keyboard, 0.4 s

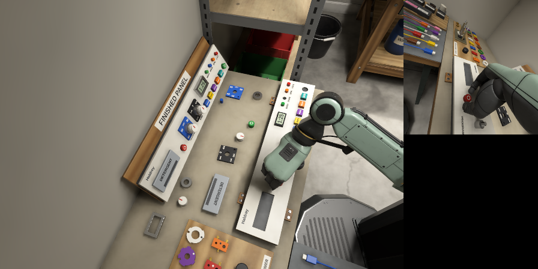R 158 746 271, -2 100 -1, -78 -2 -62, 14, tips 19 33 148, 20 80 150, 8 52 84, -13 49 76. Camera 1646, -9 85 51, 99 10 0

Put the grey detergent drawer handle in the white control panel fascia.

> a1 r7 middle 0 0 2 ring 0 0 1
